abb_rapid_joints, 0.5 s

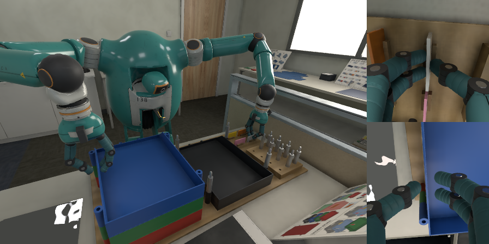R joints 91 64 -69 91 96 -88 -49, 524 -222 202, -1 6 -100, -13 99 6, 16, tips 0 -17 145, 12 16 147, -12 16 147. L joints 69 100 -90 111 -87 55 32, 325 470 42, -9 -1 -100, 99 13 -9, 2, tips 0 10 146, 12 -9 147, -12 -8 147. Torso joints 458. Base. Camera 929 -142 516, -83 32 -46, 35 94 2
T_ROB_R: MoveAbsJ [91.3,63.5,-68.7,91.3,95.5,-87.6,-49.5], vmax, fine, tool0;
T_ROB_R: g_MoveTo 15.6;
T_ROB_R: Set_thumb [0.0,-16.9,145.4];
T_ROB_R: Set_index [11.5,15.9,146.9];
T_ROB_R: Set_middle [-11.5,15.9,146.9];
T_ROB_L: MoveAbsJ [68.8,100.4,-89.8,110.6,-87.2,55.1,32.2], vmax, fine, tool0;
T_ROB_L: g_MoveTo 1.6;
T_ROB_L: Set_thumb [0.0,10.2,145.6];
T_ROB_L: Set_index [11.5,-9.0,146.6];
T_ROB_L: Set_middle [-11.5,-8.1,146.8];
Set_torso [458.4];
Set_base [0.0,0.0,0.0];

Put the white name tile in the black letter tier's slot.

T_ROB_R: g_MoveTo 15.4;
T_ROB_R: Set_thumb [0.0,-17.1,145.5];
T_ROB_R: Set_index [11.5,15.6,147.0];
T_ROB_R: Set_middle [-11.5,15.6,147.0];
T_ROB_L: MoveAbsJ [71.2,104.6,-87.0,113.4,-84.3,59.8,30.9], vmax, fine, tool0;
T_ROB_L: g_MoveTo 0.0;
T_ROB_L: Set_thumb [0.0,-16.5,130.0];
T_ROB_L: Set_index [11.5,10.8,136.3];
T_ROB_L: Set_middle [-11.5,12.5,136.1];
Set_base [0.1,0.0,0.0];
